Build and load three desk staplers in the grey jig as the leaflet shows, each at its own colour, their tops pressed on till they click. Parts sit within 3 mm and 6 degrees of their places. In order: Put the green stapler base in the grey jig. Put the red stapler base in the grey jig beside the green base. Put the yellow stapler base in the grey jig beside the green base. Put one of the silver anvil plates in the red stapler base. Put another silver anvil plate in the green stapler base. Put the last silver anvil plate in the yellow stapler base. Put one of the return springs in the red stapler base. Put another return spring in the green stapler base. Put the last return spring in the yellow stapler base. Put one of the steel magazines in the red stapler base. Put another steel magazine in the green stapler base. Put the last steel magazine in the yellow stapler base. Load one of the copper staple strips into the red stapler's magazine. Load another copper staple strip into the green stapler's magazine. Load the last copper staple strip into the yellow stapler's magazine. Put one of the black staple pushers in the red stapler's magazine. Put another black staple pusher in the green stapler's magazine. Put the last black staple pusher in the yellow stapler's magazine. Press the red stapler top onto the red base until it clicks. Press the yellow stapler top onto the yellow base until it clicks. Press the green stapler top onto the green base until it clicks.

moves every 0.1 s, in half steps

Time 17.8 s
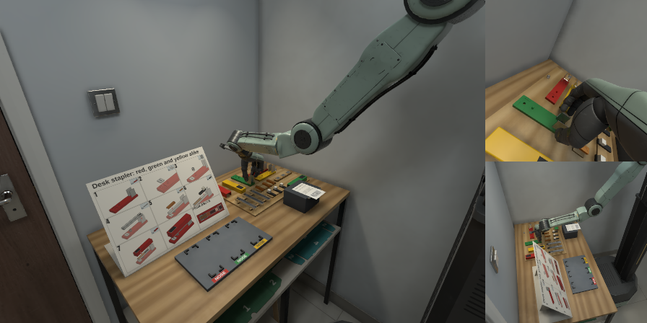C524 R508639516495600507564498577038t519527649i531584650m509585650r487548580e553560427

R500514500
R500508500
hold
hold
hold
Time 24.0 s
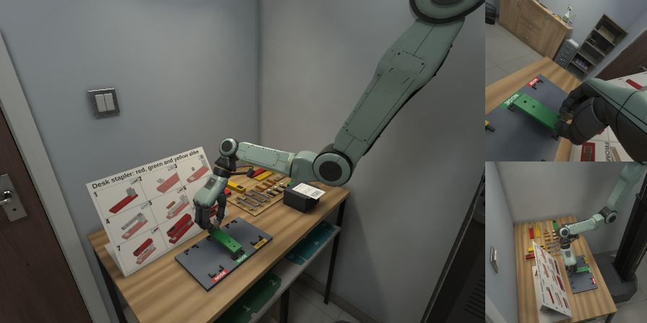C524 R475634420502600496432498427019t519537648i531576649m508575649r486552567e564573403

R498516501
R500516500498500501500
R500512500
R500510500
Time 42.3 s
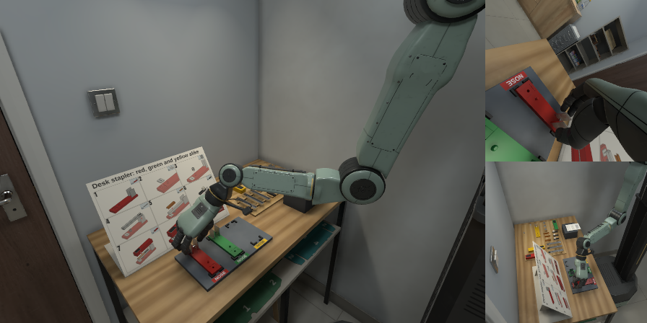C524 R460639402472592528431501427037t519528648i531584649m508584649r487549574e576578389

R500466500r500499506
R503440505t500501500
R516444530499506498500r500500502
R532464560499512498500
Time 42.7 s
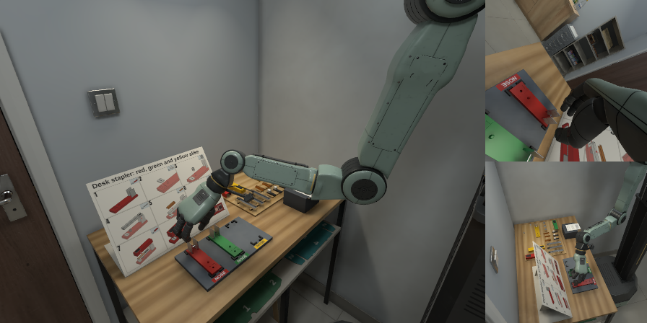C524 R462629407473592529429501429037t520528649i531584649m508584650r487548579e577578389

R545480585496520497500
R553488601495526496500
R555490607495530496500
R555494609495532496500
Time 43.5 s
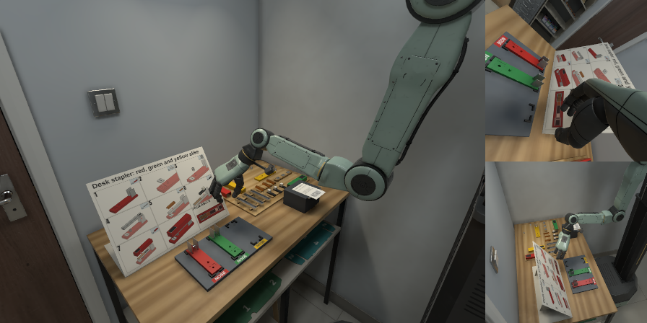C524 R486625452490596528405500468037t520528649i531584649m508584650r487548579e583578394

R555500607495538498500
R555500607495540498500
R555502607495540498500
R555502607495538498500
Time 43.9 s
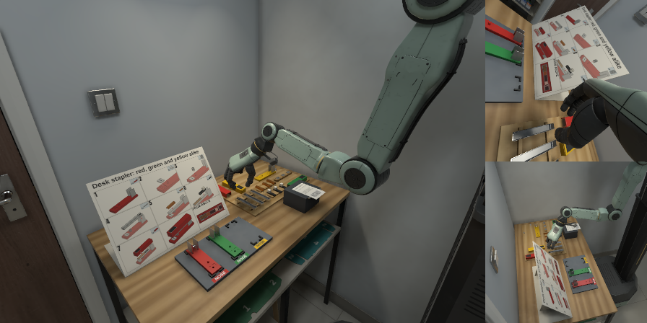C524 R499626475499597524400499496037t520528649i531584649m508584650r487548579e583578399

R555502609493538499500
R555502609494538501500
R555504609494538501500
R556506606496538500500
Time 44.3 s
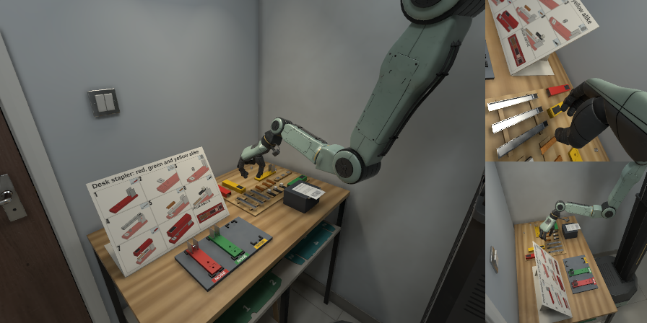C524 R511626499503598517403499525037t520528649i531584649m508584650r487548579e581575409

R555506609496538502500
R555506609495536503500
R557506608495534503500
R557508608496534502500
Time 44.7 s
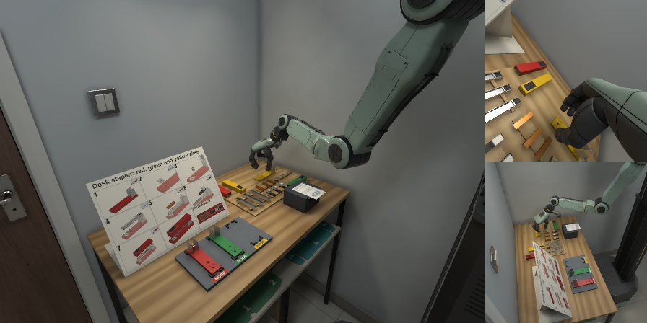C524 R524628522505599511413499550037t520528649i531584649m508584650r487548579e580571423

R557512608497532504500
R556514606497528504500
R548516590499524503500
R538518571501518502500
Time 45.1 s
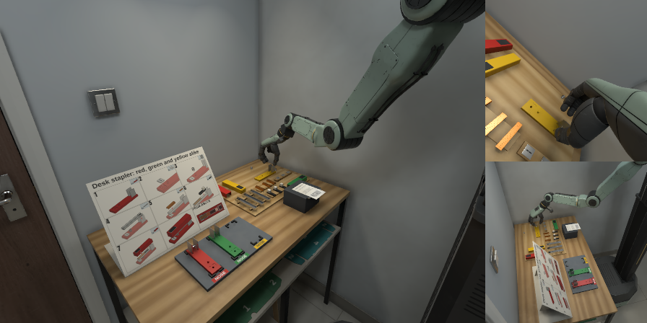C524 R534631541504600507424499565037t520528649i531584649m508584650r487548579e580562439

R523522542502510499500
R509522520502504499500
R500514504
hold
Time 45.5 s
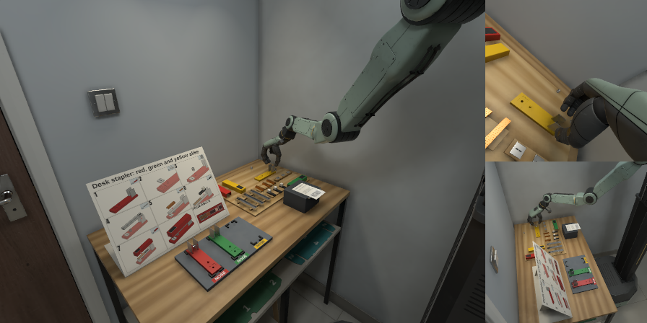C524 R537635547505600507427498568037t520528649i531584649m508584650r487548579e580558445

hold
hold
R500514500
R500526500
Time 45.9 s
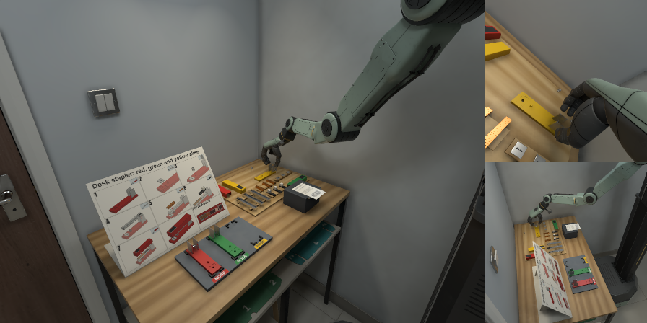C524 R537637547505600508427498568037t520528649i531584649m508584650r487548579e580558445

R498528501
R498522501
R500514500
R500508500
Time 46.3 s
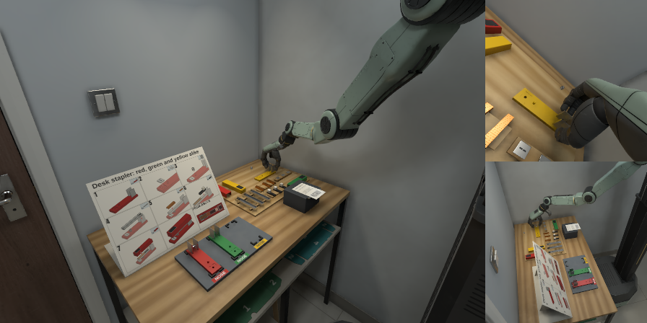C524 R537641547505600508427498568037t520528649i531584649m508584650r487548579e580557447

hold
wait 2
Rt500503500i500498500m500496499
Rt500505500i500496501m500494500
hold
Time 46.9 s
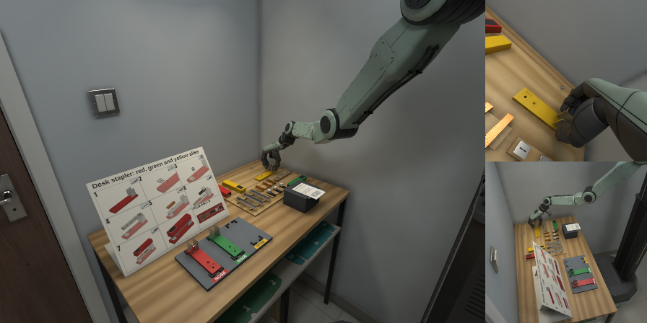C524 R537641547505600508427498568032t520531649i531582650m508581650r487548579e580556447

Rt500504500i500495500m500495500
Rt500504500i500493500m500495500
Ri500494500m500495500
Rt500499500i500494500m500499500
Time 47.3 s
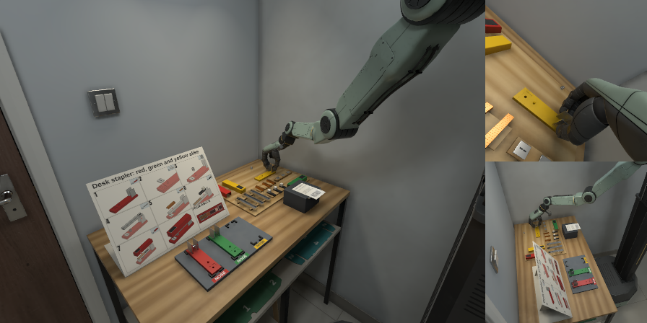C524 R537641547505600508427498568022t520534649i531576651m508575650r487548579e580556447

Rt500506499i499497499m500497499
Rt501519495i499493497m499493497r500501497
Rt503529490i498488495m499487494r500500496
Rt504530489i498486495m499486493
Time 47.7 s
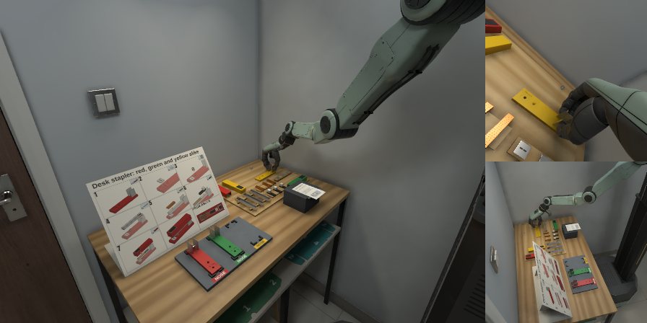C524 R537641547505600508427498568020t519536649i531575650m508575650r487549578e580556447

Rt503530489i498485495m499485493r500500497
Rr500500497
Rm499485494r500500497
Rr500501497
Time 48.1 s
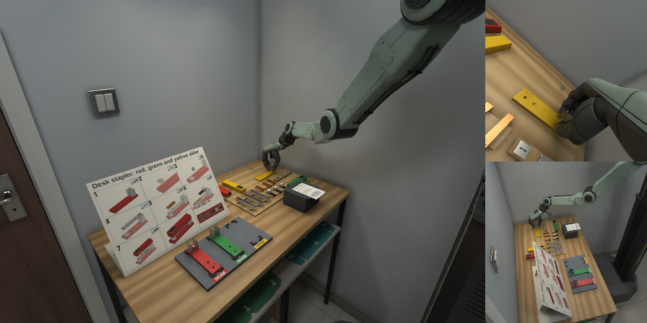C524 R537641547505600508427498568019t520536648i531575650m508574650r487549573e580556447

R500492500r500501497
R500476500
R494466485500496500500r500501497
R483466459500490500500
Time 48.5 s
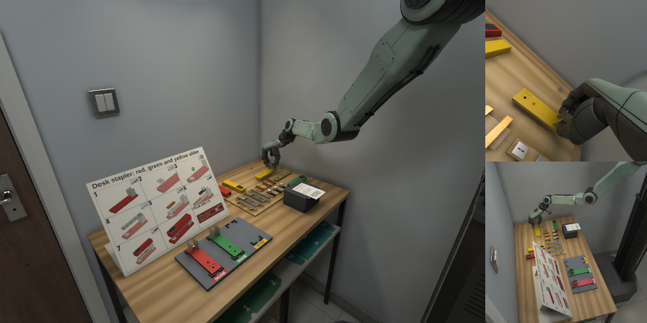C524 R536637546505600508426498567019t519536648i531575650m508575650r487550570e580559444

R473470433500482500500
R464474411500472500500r500501499
R456482396500462500500
R454486391499456498500
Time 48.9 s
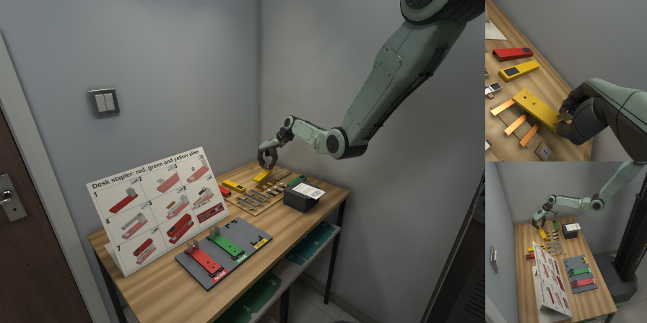C524 R529631528503599510414498551019t519536648i531575650m508575650r487551568e581568429

R454488391499454498500
R454492391500454500500
R456494392500452500500
R456494392498450501500
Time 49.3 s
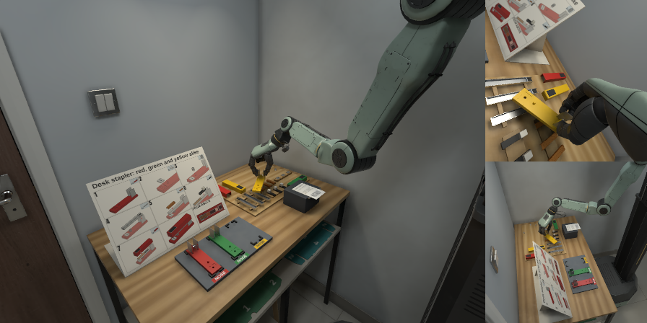C524 R519629504501599512402499519019t519536648i531575650m508575650r487551568e582573417

R455496395498450501500
R455498395498450501500
R455498395498448501500
R454498393498450501500
